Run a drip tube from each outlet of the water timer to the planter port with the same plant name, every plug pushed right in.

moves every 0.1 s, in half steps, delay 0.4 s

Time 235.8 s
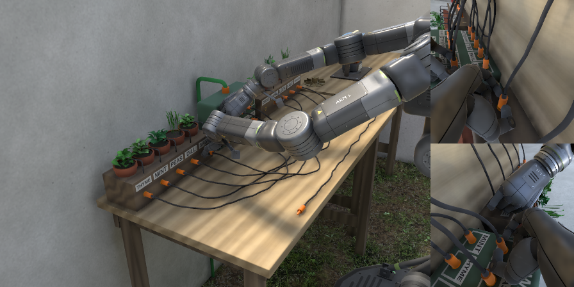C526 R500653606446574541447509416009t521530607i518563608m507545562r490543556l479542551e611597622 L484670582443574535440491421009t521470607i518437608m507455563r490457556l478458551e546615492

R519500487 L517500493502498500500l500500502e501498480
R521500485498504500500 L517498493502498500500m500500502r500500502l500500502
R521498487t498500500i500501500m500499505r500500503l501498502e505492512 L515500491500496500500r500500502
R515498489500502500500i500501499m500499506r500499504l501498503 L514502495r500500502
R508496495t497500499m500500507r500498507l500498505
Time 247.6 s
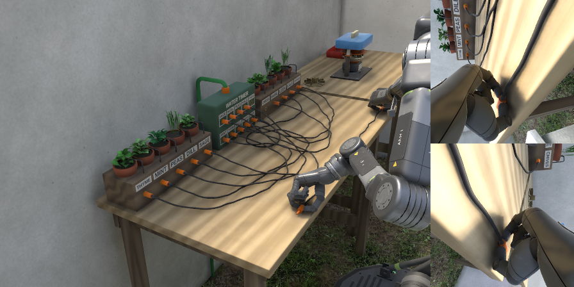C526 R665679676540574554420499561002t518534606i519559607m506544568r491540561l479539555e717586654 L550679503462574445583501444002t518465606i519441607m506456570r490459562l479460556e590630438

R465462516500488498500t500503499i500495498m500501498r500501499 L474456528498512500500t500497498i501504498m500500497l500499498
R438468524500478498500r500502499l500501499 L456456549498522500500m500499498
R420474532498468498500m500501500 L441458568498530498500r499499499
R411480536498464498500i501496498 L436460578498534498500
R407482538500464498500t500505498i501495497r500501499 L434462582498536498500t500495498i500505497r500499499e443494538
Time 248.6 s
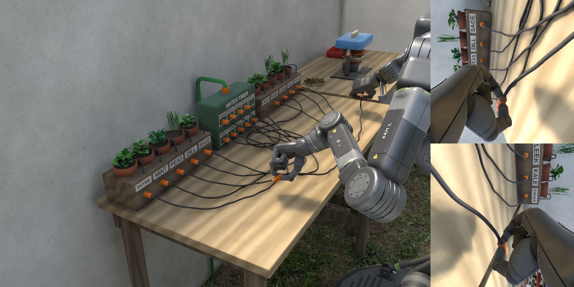C526 R643667686525574563406502534003t518534606i518558608m506545563r490542556l478541551e717582654 L534662523449574456564498423003t517466606i518441608m506455563r490458556l478459551e577629446

R407484513500460498500 L463468598498538498500t501491496
R409484508498460498500 L471468600498538498500
R414488500498462498500 L479472601500538498500
R414486494498462498500 L487472603500538498500
R417486488500462498500 L495474604500536498500
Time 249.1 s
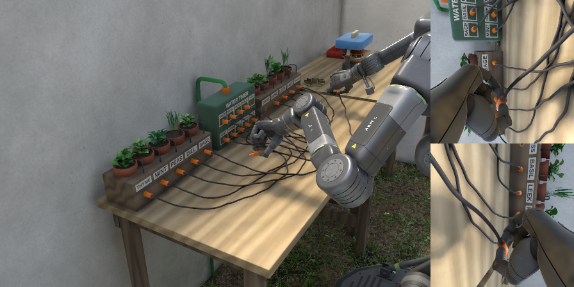C526 R619663692504574567400504501003t518534606i519558608m506545563r490542556l478541551e709585657 L522653547438574473535495407003t518466606i519441608m506455563r490457556l478458551e565627459

R419486484500462498500 L501476606500536498500
R421488476500464498500t501507496i501492495 L508478607500536498500
R426490471500464498500t501506497i501493496r499501499e429466515 L515480605498534498500
R430490465498466498500t500503499i500496498 L523482602498532498500
R434490463498468498500i501496498 L529484600500532498500
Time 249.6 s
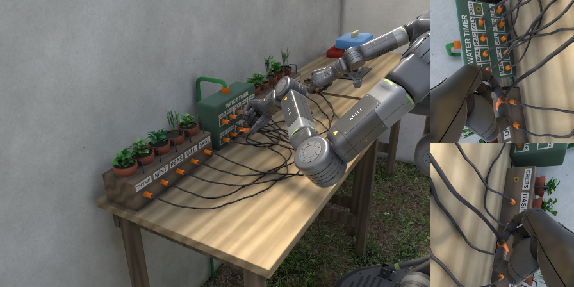C526 R596660691484575564405506469003t518534606i519558608m506545563r490542556l478541551e697587661 L517647574434575492504493400002t518466606i519441608m506455562r490457556l478458551e555625476

R445492462500474498500e428454503 L530488586500526500500
R454492465500478498500t500504498m500500501r500500501e446474498 L529490576500522500500
R460494465500480498500e466506498 L531490570500520500500
R459494459498478500500e480530497 L539490579500522498500t501494498i500507497
R457498451498476500500e482542495 L546492589500524498500t501497499i500505498
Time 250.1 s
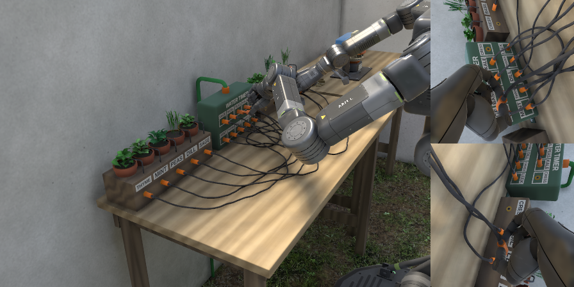C526 R576658683466576556420508441003t518534606i518558608m506545563r489543556l478541551e675576664 L523642603436576511474492404002t518466606i519441608m506455562r490457556l478458551e551620500

R459496453498478500500 L549492596500526498500m500500501
R459500459500480498500 L546496593500524498500t500495498l500501501
R449512460500478498500 L534510587500522500500t500494497i501505497
R440526464500478498500 L519524574500518500500t500493497i501506497
R447540480500484500500 L498538552i501507496m500500499l501500500
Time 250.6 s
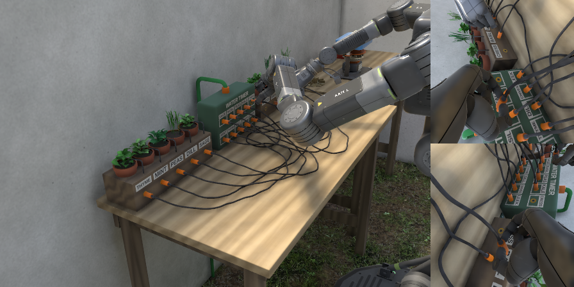C526 R566658674458576549431508428003t518534606i519558608m506545563r490543557l478541551e669579664 L531641623439576521458491410003t518466606i518442608m506455562r490457556l478458551e552617514

R458544497 L485544535502506500500t501491496i501508495
R469546508500496500500 L480548521i501509495
R477538510 L481540513i502509495e511492521
R488522505 L488522505t500493497i501506497e503490512
Lt501496498i501504498
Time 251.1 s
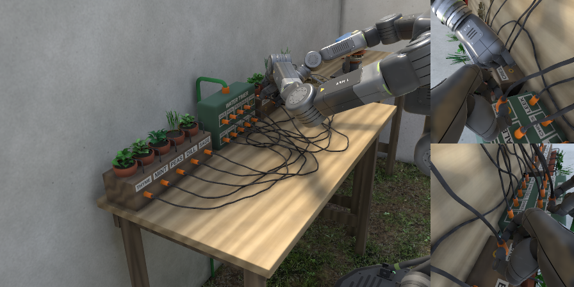C526 R553664667451577541443508418003t518534606i519558608m506545563r490543557l478541551e659590660 L536647643443577529445491417003t518466606i518442608m506455563r490457556l478459551e558612532

Lm500500501
hold
R502496498 L500498496t500496498
hold
hold
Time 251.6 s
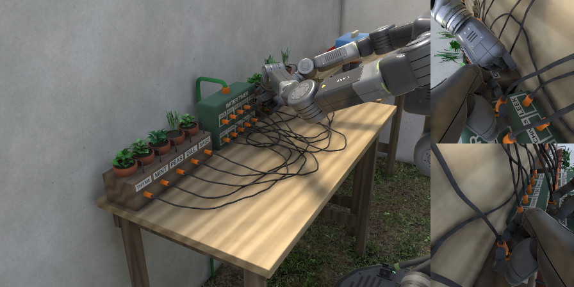C526 R549671669451577540444508417003t518534606i519558608m506545563r490543557l478541551e652599655 L533654646443577530444491418003t518466606i518442608m506455562r490457556l478459551e561610536

R504496496 L502496496
hold
hold
hold
R500496498 L500496498500500498500
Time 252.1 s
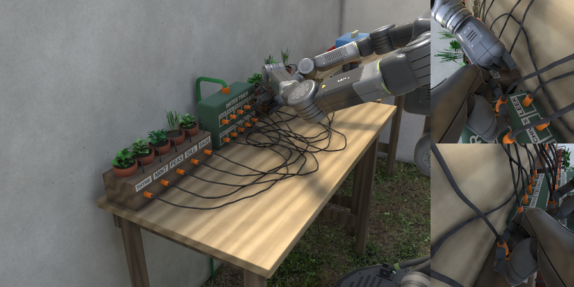C526 R549671669451577541444508417003t518534606i519558608m506545563r490543557l478541551e653599655 L533654645443577530444491418003t518466606i519442608m506455563r490457556l478459551e561610536

R496496500500498498500 L498496498496500494500
R494496502498498496500 L496494500495502490500e499476518
R492496501496498496500 L494494500493504489500
R494496502 L494494500495502492500
R494496502498498498500 L496496502496502496500e501478516
R496496502 L496496502e499480512
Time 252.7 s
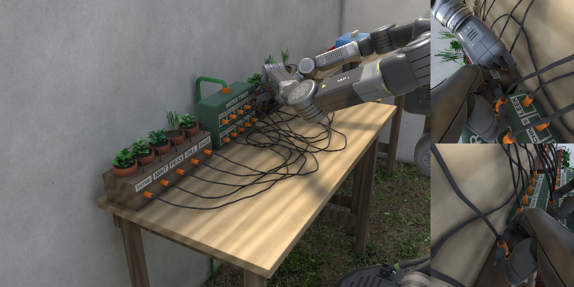C526 R549671670451578540445509417003t518534606i519558608m506545563r490543557l478541551e652599655 L533654645445578529444491418003t518466606i519442608m506455563r490457556l478459551e560609538

R494496502 L492496501e499482512
R494496502 L492496501e503484510
Ri501495497
Rt500505498i501494497 Li501505497r500500501
Rt500506498r500500499 Lt500495498i501506497
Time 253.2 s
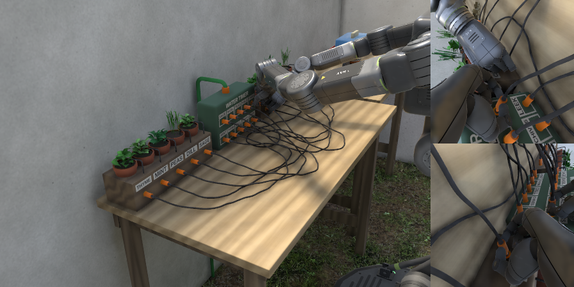C526 R547671670453580538446508416003t518534606i519558608m506545563r490543557l478541551e649599654 L532653646450582528442491419003t518466606i519442608m506455563r490457556l478459551e560604540

Rt500507497i501493496m500500499 Lt500494497i501507496r500499500
Rt500508497i501492496 Lt500492497r500500499
Rt500509496i501491495 Li501508496
Rt501515492i503486491m500500501 Lt501485493i503514492r500501500
R496496500t502522487i505480486 Lt502478487i505520486
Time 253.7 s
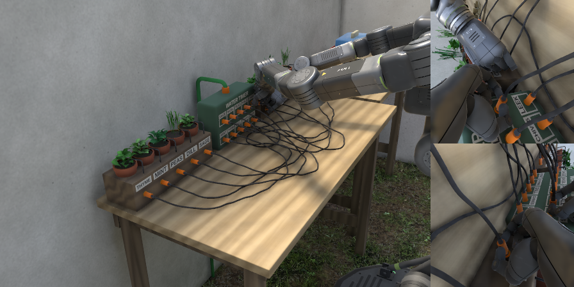C526 R547671671453579538446508416003t518534606i519558608m506545563r490543557l478541551e649600653 L531653647450582528441491419003t518466606i519442608m506455563r490457557l478459551e560602542

R496496502t502523486i505479485 L496498498t502477486i505521485e498492502
Lt502477485i505522484r500499500e496488502
R496496504504500502500m500500499 L492498497504500504500
R492494505506498506500t501523485 L490498499507502511500e489494489
R489494507507496511500 L486498501511504513500e487494487
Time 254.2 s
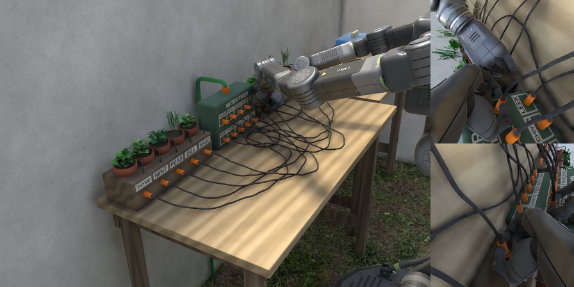C526 R547671671453580538446508416003t519534606i518558608m506545563r490543556l478541551e648600653 L531653647450582528441491419002t518466606i518442608m506455563r490458556l478459551e560602542

R487494509505496510500 L482494503511504513500e489494491
R489496507504498506500 L480496503507504511500e494496498
R491494507504500504500 L484496501e498492502
R494494506 Le500490502
R496496504 L488494499502498502500
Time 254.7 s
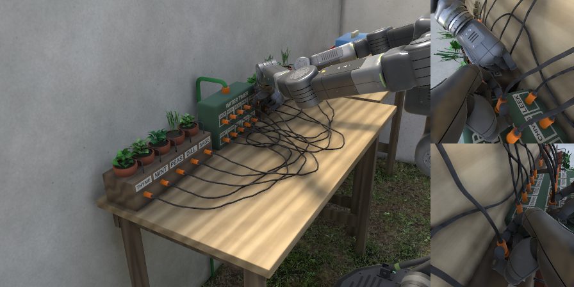C526 R546670671449577539447509415002t520534607i518558607m506545563r490543556l478541551e649601653 L531653647446578532441491420002t519466606i519442608m506455563r490457556l478459551e558601540

R498496502 L492496497
hold
hold
Rt499518489i504483490 Lt499482489i503517489
Rt499506497i501494497 Lt500494497i501507497
